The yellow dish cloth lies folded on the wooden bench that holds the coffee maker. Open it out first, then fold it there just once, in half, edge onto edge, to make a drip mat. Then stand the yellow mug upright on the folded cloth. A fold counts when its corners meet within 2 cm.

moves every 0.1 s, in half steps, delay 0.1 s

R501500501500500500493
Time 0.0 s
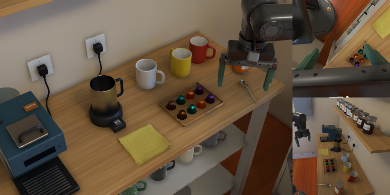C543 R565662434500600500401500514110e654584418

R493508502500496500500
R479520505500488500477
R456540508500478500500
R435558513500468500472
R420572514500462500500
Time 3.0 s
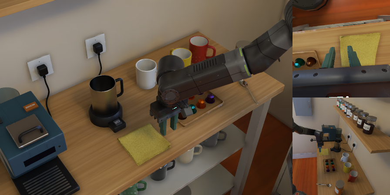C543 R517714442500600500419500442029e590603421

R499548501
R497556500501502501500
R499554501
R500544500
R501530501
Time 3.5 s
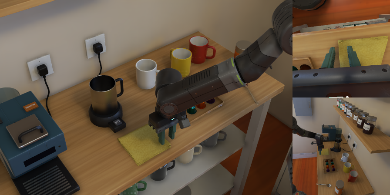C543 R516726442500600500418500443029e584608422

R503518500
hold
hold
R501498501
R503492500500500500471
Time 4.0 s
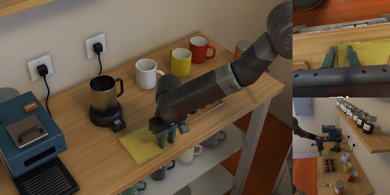C543 R516730442500600500418500443029e582609422

R503492500
hold
hold
R501498501
hold
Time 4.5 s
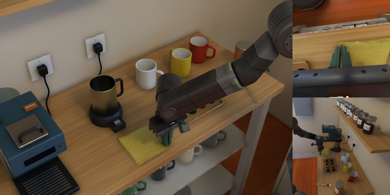C543 R516729442500600500418500443002e583609422

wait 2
R499480507
R495460514
R489442526500500503500
R482432536500500506500
R474432553502500510500
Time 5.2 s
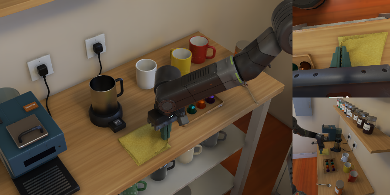C543 R514722444499600500418499443002e585607423

R466442567502500513500
R459460577502500516500
R456480583503500517500
R455506584505500518500
R456526580503500517500
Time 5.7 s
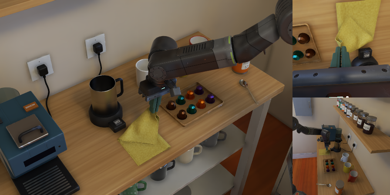C543 R504709462487599502419491443002e587606430

R464540566503500514500
R475546551502500510500
R482546539502500507500
R484544531
R488538524
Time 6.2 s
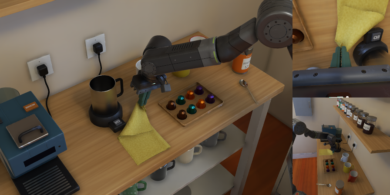C543 R495720479477597503420483442002e579615439

R493534519500500503522
R496518510
hold
R501498499500500500500
hold
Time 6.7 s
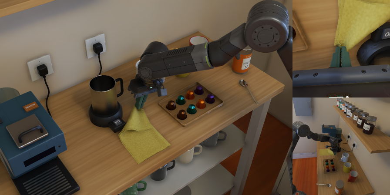C543 R492727483476597503420482442010e575620442

hold
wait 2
R504478499
R508458494500498500500
R512446479501488499500
R515448462503476497503
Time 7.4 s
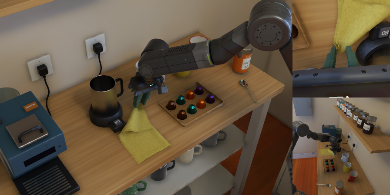C543 R493722482476597503421482442024e577617441

R516462443506454494500
R518482429507434490500
R518494420507426487500
R517496419507426490500
R520498419507426490500
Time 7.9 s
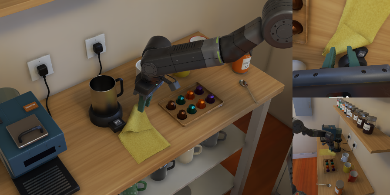C543 R498714464483599498461491409027e582610432

R520496419508426489503
R518496420508426489500
R518496420507426490500
R517496425507430490500
R514496433506436491500
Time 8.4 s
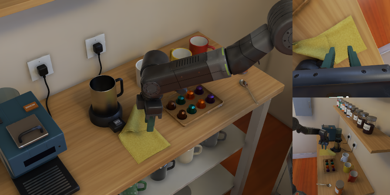C543 R502714445494600497521499402030e583609424

R512498450504452493500
R509498467503468494503
R507498484500484497500
hold
R501498501500500500500
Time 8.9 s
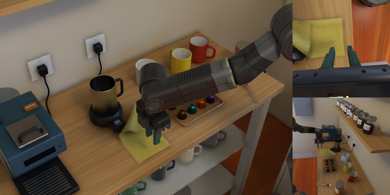C543 R504714433500600500557500418030e583608417

R501498501
hold
hold
R501514504501500501500
R500532506503500503500
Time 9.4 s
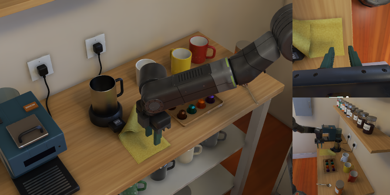C543 R504714433500600501557501418033e583608417

R500550506504500504500
R500558508506500506500
R502554507
R501546504
R501532501501500501500
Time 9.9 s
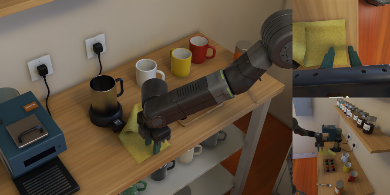C543 R504727434497600504557504418033e579612417

R501518501
R501506501
hold
R501500501500500500467
hold
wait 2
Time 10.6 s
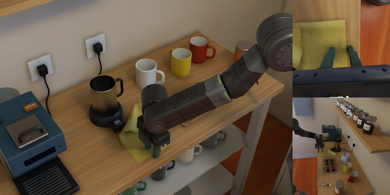C543 R504731434497600504557505418033e576614417

hold
hold
hold
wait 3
R503482503497500497500
R501460504496502496500
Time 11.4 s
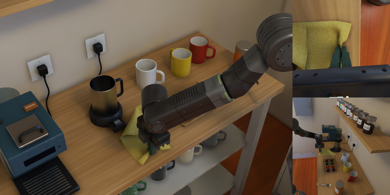C543 R504731434497600504557505418003e577614417

R497440509494504497500
R496428510494506497500
R490414516496512499500
R489404520499520499500
R489398523499524499500
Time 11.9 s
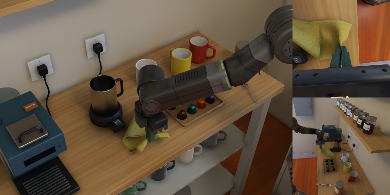C543 R502712437499600500551500414003e583609419

R488396521500524500500
R490398516500530500500
R496402510500538500500
R501408504500552500500
R506414497500564500500
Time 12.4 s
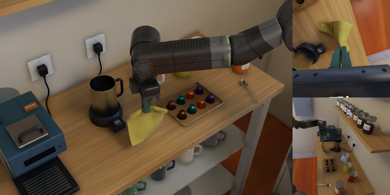C543 R499688441500600500528500404003e587605421

R511422491500568500500
R520432488500568500500
R527450487500570500500
R529468487499570499500
R532482487499570499500
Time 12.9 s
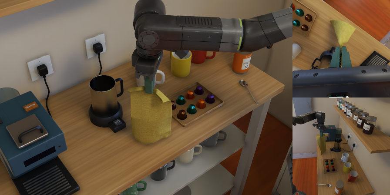C543 R503668438500600501467500406003e593601420

R535490487500570500500
R538494487500570500500
R541498487500570500500
R544500486500570500500
R544500486500570500500
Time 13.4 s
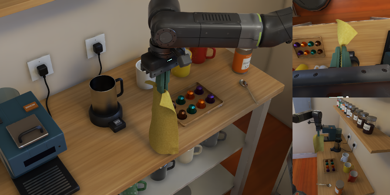C543 R513666434500600500413500450003e605595418

R541502487500570500500
R539502488500570500500
R537502488500568500500
R534504491500568500500
R534508491500566500500
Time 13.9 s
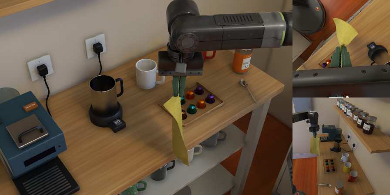C543 R522667431500600500400500506003e612592417

R534510491499562501500
R531512494500560500500
R525514497500560500500
R521518498500560500500
R517520500500556500500
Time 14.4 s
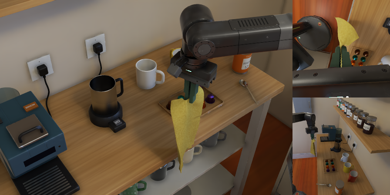C543 R530670429500600500420500560003e619589417

R510530504500536500500
R504544510500516500500
R493550519
R482552530
R471556544
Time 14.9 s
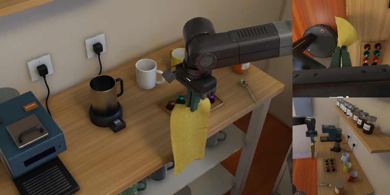C543 R531680431500600500440500580003e617590417

R466560556
R460562562
R460560562500502503500
R460560562501502504500
R460558562503500508500
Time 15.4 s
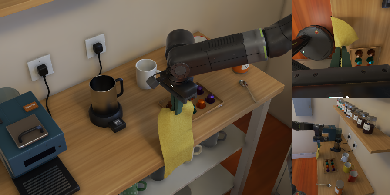C543 R521696445500600500440501580003e601597422

R460556562503500514500
R460554562502500518500
R462556563503500520500
R462556563503500520500
R460552562505500518500
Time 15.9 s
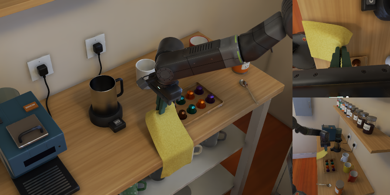C543 R508713463486599502441491580003e587606432

R460548559503502517500
R467538549502502513500
R474528541502500507500
R477522539
R477522536
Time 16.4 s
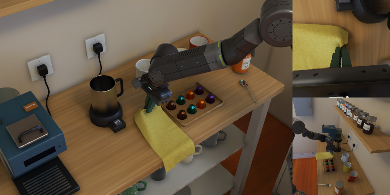C543 R500724475476597503442483580003e581613438

R478518532
R481514529
R489506517
R499502504
hold
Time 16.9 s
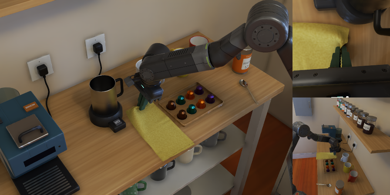C543 R494729483476597503442483580003e575620443

hold
hold
hold
R500498500500500500517
hold
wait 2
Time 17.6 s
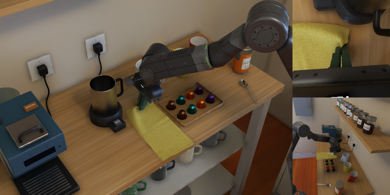C543 R494729483476597503442483580003e575620443

hold
hold
R499498504
R492500514
R488500521
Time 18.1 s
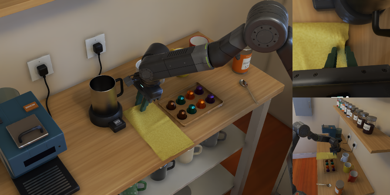C543 R493729484476597503442483580020e574621443

R485498524
R488484521
R493464513
R506446494501490499500
R524436476501474493500
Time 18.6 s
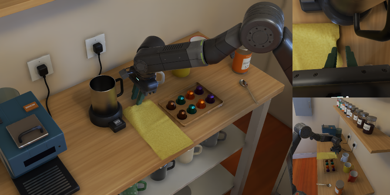C543 R490724489476597503442483579020e574622445

R540436455504456487503
R556444442504440482500
R562452435505432477505
R565458435505430477500
R567464434505430480500
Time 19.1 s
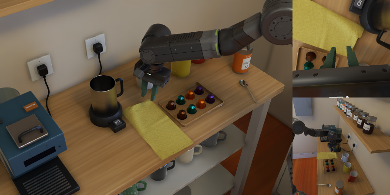C543 R503709475491600499409492541025e582612438

R570472434504428484500
R571480435503426491500
R570488436500426497500
R568494438499430499500
R564498442500434500500
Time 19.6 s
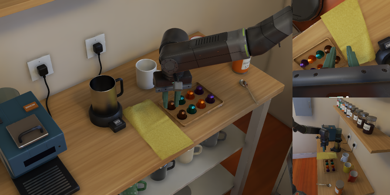C543 R521703458499600500403499475025e595601429

R554500452500444500500
R542498465500460500500
R525500480499476499500
hold
hold
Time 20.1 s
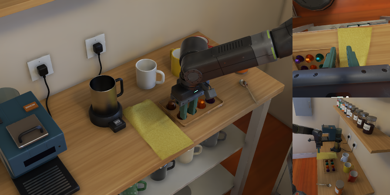C543 R532704448500600500420500440025e606594423

hold
hold
R501514504501502499500
R499534510503502497500
R495560514503504497500
R493576519503506497500
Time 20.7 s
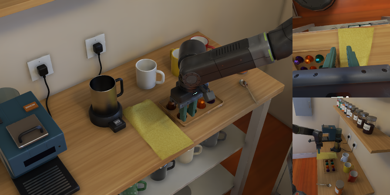C543 R531707449501600501419501441025e603596424

R496580518504506496500
R499574516503504497500
R500558508501502499500
R501540504
R501524501
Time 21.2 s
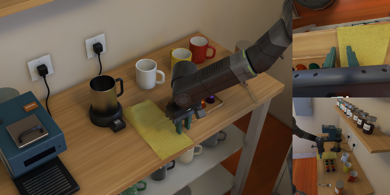C543 R530727453505600503417505444025e590604426

R501514501
R501506501
R500500500500500500497
hold
R499500499500500500493
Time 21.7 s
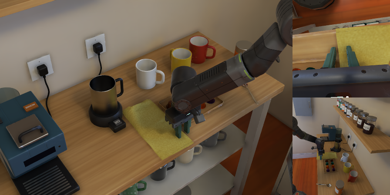C543 R530730453505600503417505444025e587606427

R497500497
R497500497500500500488
R497500497
R497500497500500500496
hold
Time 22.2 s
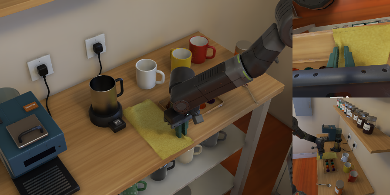C543 R529730452505600503417505444013e587606426

R500500497
hold
R500500500
hold
hold
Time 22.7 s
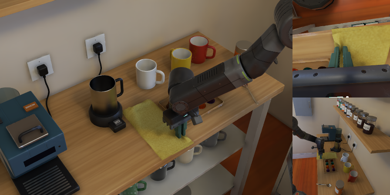C543 R528731452505600503417506444008e586606426

R503500500500500500495
hold
hold
hold
R500496500
R497482497
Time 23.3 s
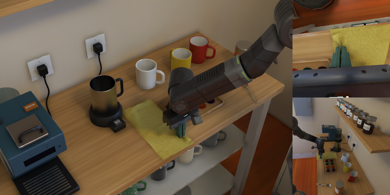C543 R528731452505600503417506444002e586606426

R490464493
R479446488500500503500
R467436482
R453438471499500501500
R438444463
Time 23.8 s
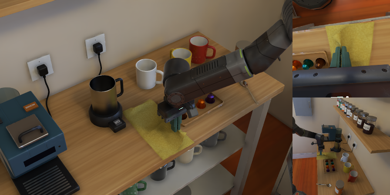C543 R520717447504600503417505444002e590604423

R427458457497500503500
R423472456
R421492455497500503500
R420508453499500504500
R424526455499500504500
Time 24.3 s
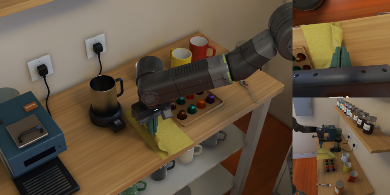C543 R502711436502600501417503445002e583609419

R433538460
R447544468497500503500
R460544478
R470542482
R473542482
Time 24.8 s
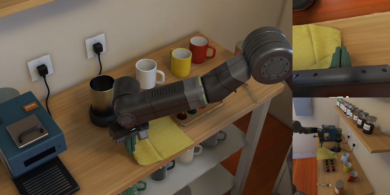C543 R486722427501600500417501445002e570622415

R477538486
R483532492500500500516
R491518497
hold
R501498501500500503500
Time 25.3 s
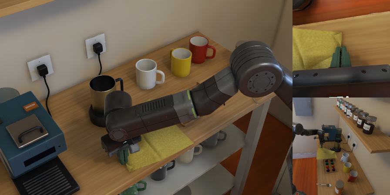C543 R481730424501600500417501445002e563630413

hold
hold
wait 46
R500480500
R500460500
R507446513500510500500
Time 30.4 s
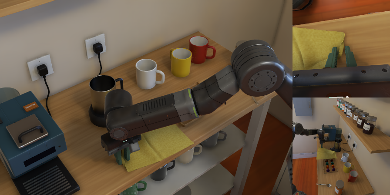C543 R481726424500600500417500445018e565628413

R520444531500524500505
R535442550500538500500
R548446566500548500508
R554456577500552500500
R555468581500552500500
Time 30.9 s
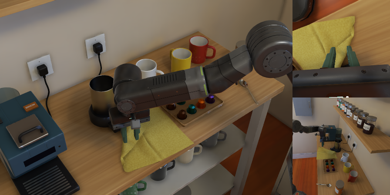C543 R489713436500600500404500473026e572619418

R558484584500550500500
R558496584500550500500
R555504581500548500500
R551508574500542500500
R541508556500532500500
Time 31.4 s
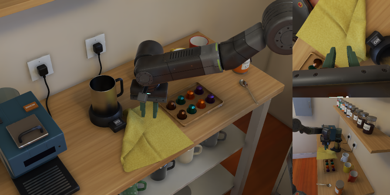C543 R503711458500600500402500518026e581611428

R528506538500520500500
R513502518500510500500
hold
R503498500
hold
R500500500
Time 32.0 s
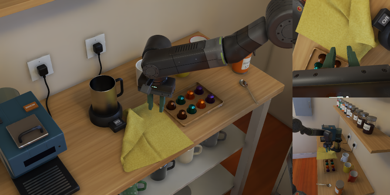C543 R508712464500600500405500531026e583610432

R487514499500506500500
R474534498500512500500
R465556496500516500500
R462566496500518500500
R474560498500512500500
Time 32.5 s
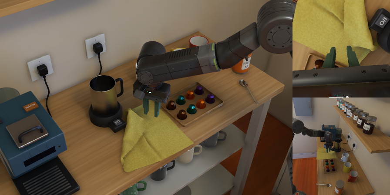C543 R503719464500600500408500538026e577615433

R487546499
R499528499
R503516500
R503506500
R501500501500502500496
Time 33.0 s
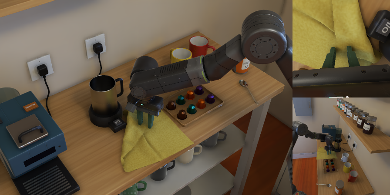C543 R499731463500600500410500543026e571622433

hold
R499500501500500500490
R497500503
R497500503500500500493
R497500503
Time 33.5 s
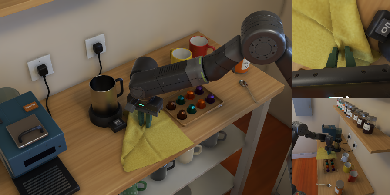C543 R498731464500600500410500544011e570622434

R497500503500500500497
R497500503
R497500503500500500504
hold
hold
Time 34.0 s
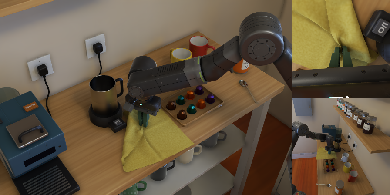C543 R497731464500600500410500544006e570623434

hold
hold
R503500500500500500497
hold
hold
hold
